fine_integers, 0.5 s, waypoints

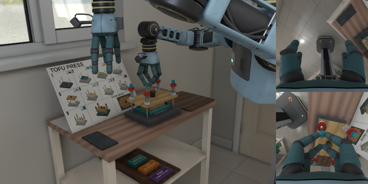R 402 -293 186, -1 -1 -100, 86 -50 0, 11, tips 18 -13 131, 19 14 131, -19 7 130, -19 -5 131. L 495 86 346, 0 0 -100, 0 -100 0, 112, tips 19 66 131, 19 -66 131, -19 -66 131, -19 66 131. Base. Camera 335 778 489, 11 -95 -31, -99 -10 -3
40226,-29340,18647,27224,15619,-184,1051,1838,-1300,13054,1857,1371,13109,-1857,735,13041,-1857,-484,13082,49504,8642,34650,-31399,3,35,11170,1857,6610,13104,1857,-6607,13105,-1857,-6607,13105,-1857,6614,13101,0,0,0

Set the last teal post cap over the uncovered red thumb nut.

40584,-28674,17801,27224,15626,-176,0,1838,-889,12921,1857,549,12813,-1857,90,12749,-1857,146,12822,49489,8650,34658,-31390,4,50,11170,1857,6610,13105,1857,-6607,13105,-1857,-6607,13105,-1857,6614,13102,3,-7,-2
